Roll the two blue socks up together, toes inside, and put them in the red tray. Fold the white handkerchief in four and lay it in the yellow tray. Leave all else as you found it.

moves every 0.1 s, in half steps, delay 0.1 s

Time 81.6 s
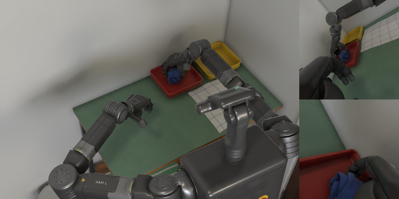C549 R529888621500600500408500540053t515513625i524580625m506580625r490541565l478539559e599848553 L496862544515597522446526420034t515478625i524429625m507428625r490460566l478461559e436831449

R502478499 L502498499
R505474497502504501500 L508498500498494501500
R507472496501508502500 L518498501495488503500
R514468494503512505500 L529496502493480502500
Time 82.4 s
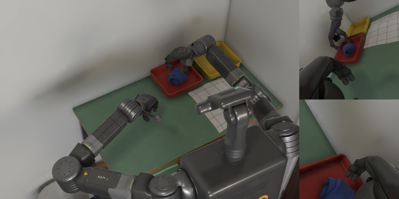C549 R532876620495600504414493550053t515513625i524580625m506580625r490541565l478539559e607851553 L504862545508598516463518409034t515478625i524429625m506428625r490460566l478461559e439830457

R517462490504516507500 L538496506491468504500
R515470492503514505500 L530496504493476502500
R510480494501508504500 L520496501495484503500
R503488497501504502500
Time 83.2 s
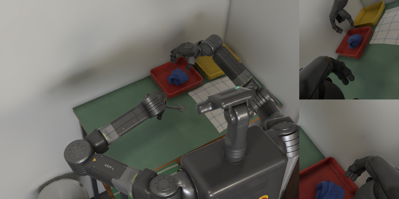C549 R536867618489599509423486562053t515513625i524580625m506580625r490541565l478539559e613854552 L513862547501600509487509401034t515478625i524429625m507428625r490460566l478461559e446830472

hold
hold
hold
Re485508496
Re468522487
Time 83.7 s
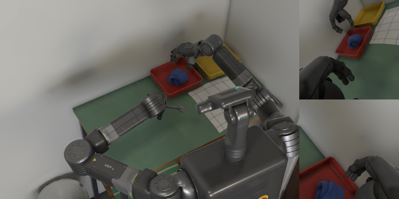C549 R536867619489599509423486562053t515513625i524580625m506580625r490541565l478539559e613854552 L513862547501600509487509401034t515478625i524429625m507428625r490460566l478461559e446830472

Re455528481
Re451526480
Re450522480
Re448518479
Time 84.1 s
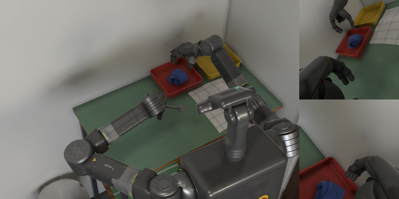C549 R536867619489599509423486562052t515513625i524580625m506580625r490541565l478539559e605859549 L513862547501600509487509401034t515478625i524429625m507428625r490460566l478461559e446830472

Re448512479
Re463506485
hold
hold
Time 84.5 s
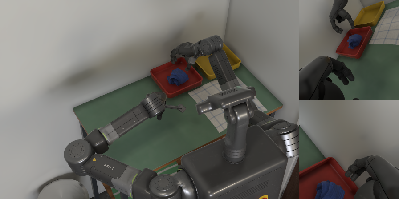C549 R536867618489599509422486562052t515513625i524580625m506580625r490541565l478539559e595862544 L513862547501600509487509401034t515478625i524429625m507428625r490460566l478461559e446830472

hold
R511498497500502500500 L508500502500498500500t500504500i500496500m500496500
R522500494e524506503 L517502507t500509500i500491500m500491500
R540502490498504499500e545512502 L531504515498496499500
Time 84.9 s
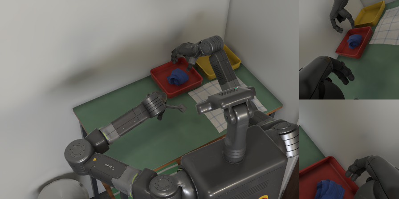C549 R537867618489599509423486562052t515513625i524580625m506580625r490541565l478539559e595863544 L513863547501600509488509401038t515480625i524426625m507426625r490460566l478461559e446830472

R558502487499508498500 L541506524498494499500
R578506482499510498500 L555510532499492502500e545502556
R591508479499512498500 L565514537500490500500e555502563
R598508477496514499500 L572514541500488500500
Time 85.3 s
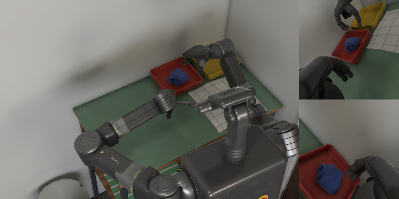C549 R551869615491599509427488567052t515513625i524580625m506580625r490541565l478539559e606867543 L523865553500600508492508401052t515486625i524420625m507420625r490460566l478461559e453831481

R602508476496514499500 L574516541500488500500
R604506475497514497500 L573516543500488500500
R604508475497514497500 L573516543498488499500
R603508474497514497500 L574516541498488499500e582500548
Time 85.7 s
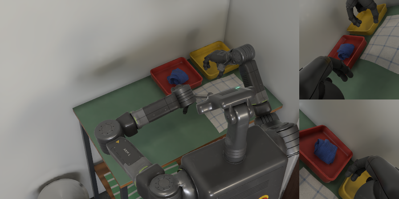C549 R573871610493599507434490575052t515513625i524580625m506580625r490541565l478539559e619873538 L539869563500600507502507400052t515486625i524420625m507419625r490460566l478461559e468833495

R603508474497514497500 L574516541500490500500e583494544
R598508475497514497500 L570514540502490501500e581480539
R593508478497512497500 L566514539500490500500e580478534
R578504480497510497500 L555508532500490500500e572488524
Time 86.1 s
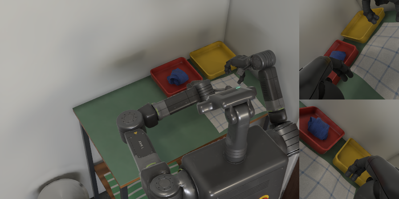C549 R596873605495600506442492581052t515513625i524580625m506580625r490541565l478539559e633877531 L555873572499600505510506401052t515486625i524420625m507419625r490460566l478461559e486831504

R561504484497508497500 L543508524500492500500e560500517
R542500489499506498500 L529506516
R527500491499504498500 L518504509501498498500
L509498505
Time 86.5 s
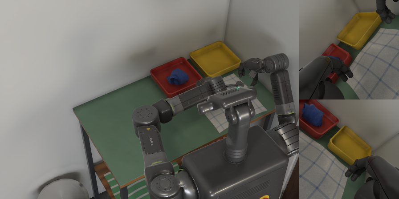C549 R608875603497600505447494585052t515513625i524580625m506580625r490541565l478539559e640878526 L564875578499600505514505401052t515486625i524420625m507419625r490460566l478461559e499830509

R503498497
L499498498502500501500
hold
hold
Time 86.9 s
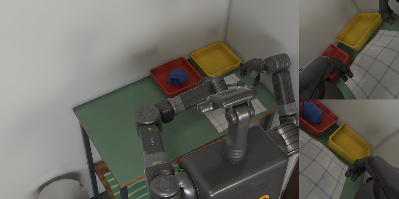C549 R609875602497600504447495585052t515513625i524580625m506580625r490541565l478539559e641878526 L565875578499600505515505401052t515486625i524420625m507419625r490460566l478461559e501830509

hold
hold
R497496497 L499496498
L497494497
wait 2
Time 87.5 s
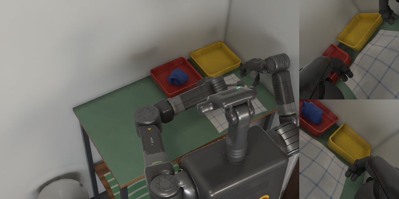C549 R609875602497600504447495585052t515513625i524580625m506580625r490541565l478539559e641878526 L564875578499600505515505401052t515486625i524420625m507419625r490460566l478461559e500830509

hold
R501512498 L501512498498500499500
R502528499499502498500 L501530498496500499500
R504550499497502497500 L499550498496500499500
R504560499495500496500 L499560498496500501500
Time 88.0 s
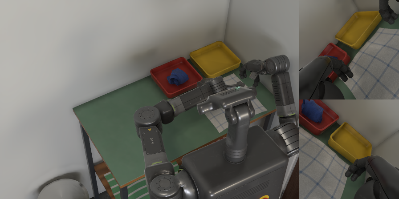C549 R609878602498600504448496585052t515513625i524580625m506580625r490541565l478539559e641879524 L565878578499600504515504401052t515486625i524420625m507419625r490460566l478461559e501832509

R503558497 L499558496496500501500
R501544498498500499500 L499544498498500499500e509518496
R501528498 L499528498e505508497
R501514498 L499516498
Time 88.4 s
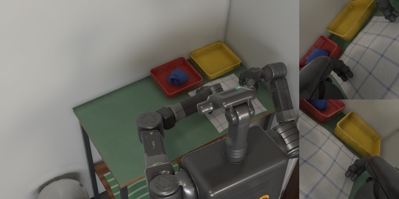C549 R610890603499600501448499585052t515513625i524580625m506580625r490541565l478539559e641882519 L564890578499600501515501401052t515486625i524420625m507419625r490460566l478461559e502837507

hold
hold
Rt501500500 L501502498
R499502498
Rt500503500i500497500m500498500 Lt500496500i500503500m500503500
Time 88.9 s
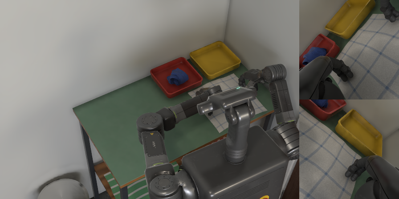C549 R610892603499600501448499585052t515513624i524580625m506580625r490541565l478539559e641883519 L564892578500600501515501401052t515486624i524420625m507419625r490460566l478461559e503838507

R497502497t500505500i500495500m500495500 L501502498500500500500t501494500i500505500m500505500
L502502499i500505500m500505500
R497502497t501505500i500495500m500495500 Lt501495500i500505500m500505500
Ri500495500m500496500 Lt501495500i500505500m500505500
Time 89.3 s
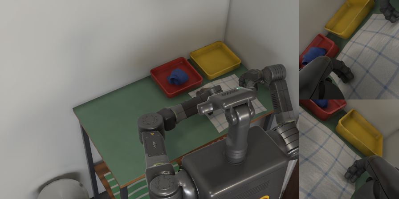C549 R610892602500600500448499585045t514515624i524576625m506576625r490541565l478539559e641883519 L565892578500600500515500401044t514483624i524425625m507424625r490460566l478461559e503838507

Rt501504500m500496500 Li500505500m500505500
Rt501505500i500496500m500496500 Lt501495500i500505500m500505500
Ri500496500m500496500 Lt501495500i500505500m500505500
Rt501505500i500496500m500496500 Lt501495500i500505500m500505500
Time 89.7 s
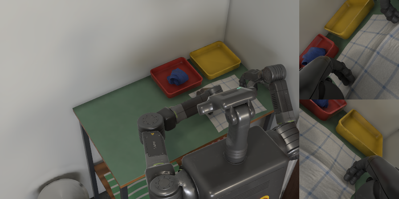C549 R610892602500600500448499585038t514517624i524570625m506571625r490541565l478539559e641883519 L565892578500600500515500401035t514481625i524431625m506431625r490460566l478461559e503838507

Rt501505500i500496500m500496500 Lt501494500i500505500m500505500
Rt501506500i500496500m500496500 Lt501494500i500505500m500505500
Ri500496500m500496500 Lt501494500i500506500m500505500
Rt501506500i500496500m500496500 Lt501493500i500506500m500505500
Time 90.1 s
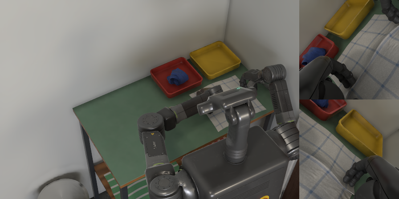C549 R610892602500600500448499585029t515521625i524565625m506566625r490541565l478539559e641883519 L565892578500600500515500401025t514477625i524437626m506437625r490460566l478461559e504838507

Rt500506500i500496500m500496500 Lt501493500i500506500m500505500
Rt500506500i500495500m500496500 Lt500493500i500506500m500505500
Rt500507500i500495500m500495500 Lt500493500i500506500m500505500
Rt500507500i500495500m500495500 Lt500492499i500506499m500505500
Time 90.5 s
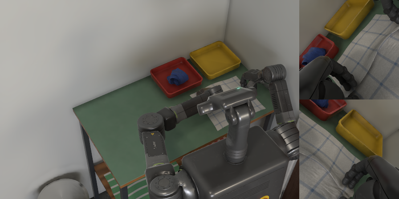C549 R610892602500600501448499585019t514526625i524560625m506561625r490541565l478539559e641883519 L565892578500600500515500401013t515471625i524444626m506443625r490460566l478461559e504838507

Rt501507499i500495500m500495500 Lt500492499i500507499m500505500
Rt501507499i500495500m500495500 Lt501492499i500506499m500505500
Rt501507500i500495500m500495500 Lm500506500
Rt500505500i500494500m500495500 Lt500494500i499503499m500505500
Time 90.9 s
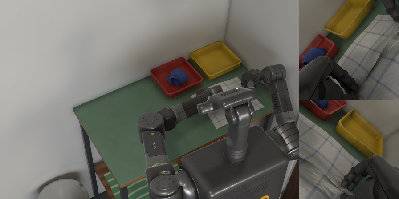C549 R610892602500600501448499585007t515532624i524554626m506554625r490541565l478539559e641883519 L565892578500600501515501401000t515464625i524451625m507449626r490460566l478461559e504838507

Rt500506500i500494499m500495500 Lt500494500
Rt500502500m500494500 Lt500493500
Rt500505499i499498499m500498499 Lt500491499
Rt502521493i496491497m499491495r500500499l501500499 Li499500500
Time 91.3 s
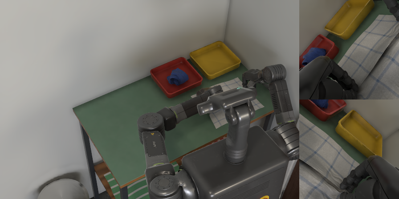C549 R610891602499600501448499585001t515533626i525549625m506550626r490541565l478539559e641883519 L565891578500600501515501401000t515461626i524452625m507452626r490460566l478461559e504838507

R499498498t504536483i494484492m498485490r500500497l501500497e492504498 L496498499502500501500t502481492i497507497m498509495r500500499l501500499
R499488498502500501500t506544475i493479489m498480487 L496490499t504466482i495515493m497516490r500500497l501500497
R499474498505500504500r500500497l501500497 L498474499506500502500t506458473i493522489m498521485
R499460496509500505500r500500497l501500498 L501458496510500501500t506461475m499518487r500500497l501500497
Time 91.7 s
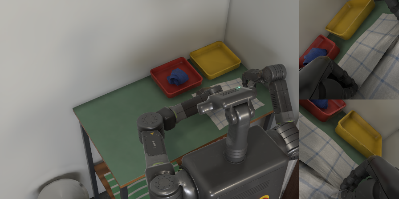C549 R610890602499600502448498585000t515537625i524549625m506548625r490541563l479539557e640883519 L565891578499600502515502401000t515454624i523450626m505455624r490460564l479461557e503838507

R499454496509500505500i493479489l501500498 L499454496510500501500i493523488r500500497l501500498
R499456496509500505500r500500497l500500498 L499458496508500500500i493521489r500500497l500500498
R499466498l500500498 L499468498506500502500t499504501i500499500m501495501r500500497l500500498
R501478498503500503500r500501497l500500498 L499478498504500501500i499498500m501494501r500498499l500499500
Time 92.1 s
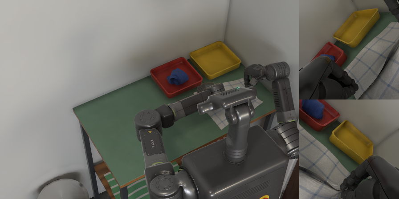C549 R610882602495600508448491585000t515537625i524548625m506549625r490540559l479539554e641882519 L565882578499600509515509401000t516453623i524451625m506456624r490460561l479460555e501834508

R501488498l500501498 Lr500499502l500500502
Lt501484494i497509496m499504497r500498499l500499500
Rr499501499 L499496498502500501500t501479490i496513494m499508495r500499497l500499498
Rl500501499 Lt501486494i497509497m499504498r500500497
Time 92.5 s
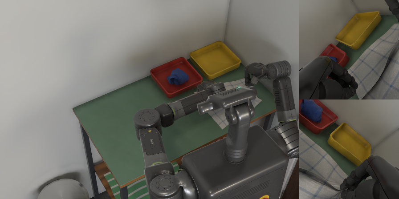C549 R610880602494599509448490585000t515537625i524548625m506549625r490541557l479540552e641882520 L565880578498599510514510402000t516452623i524448626m505453623r490458559l478459554e500833508

Rr500501499 Lt500497498i499505498m499500500r499499497l500499498
Rr500501499l500501499 Lt499503500i500503499m500497502l500499498
Rr500501499 Lr500499500l500500499
L501500498i499502499m499497501r500500501l501501501
